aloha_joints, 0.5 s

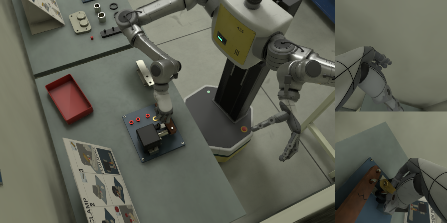R joints 67 36 -71 121 44 -63 18, 570 69 111, 34 -7 -94, 21 98 0, 6, tips 17 35 121, 18 67 123, 7 49 68, -11 46 60. L joints 91 122 -56 136 -112 90 -23, 448 480 441, 89 2 -45, 10 -98 15, 104, tips 9 10 133, 25 -112 135, 6 -113 135, -11 -113 131. Torso joints 718. Base. Camera 934 567 1282, -31 -38 -87, -80 60 3
[1.581, 2.123, -0.977, 2.381, -1.963, 1.579, -0.398, 1.00, 0.009, 0.010, 0.133, 0.025, -0.112, 0.135, 0.006, -0.113, 0.135, -0.011, -0.113, 0.131, 1.175, 0.621, -1.243, 2.107, 0.771, -1.106, 0.312, 0.06, 0.017, 0.035, 0.121, 0.018, 0.067, 0.123, 0.007, 0.049, 0.068, -0.011, 0.046, 0.060, 0.718, 0.000, 0.000, 0.000]

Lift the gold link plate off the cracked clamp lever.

[1.579, 2.126, -0.980, 2.379, -1.963, 1.574, -0.400, 1.00, 0.009, 0.010, 0.133, 0.025, -0.112, 0.135, 0.006, -0.113, 0.135, -0.011, -0.113, 0.131, 1.078, 0.789, -1.231, 2.065, 0.830, -0.940, 0.126, 0.00, 0.019, 0.060, 0.111, 0.023, 0.043, 0.109, 0.007, 0.049, 0.068, -0.011, 0.046, 0.060, 0.718, 0.000, 0.000, 0.000]
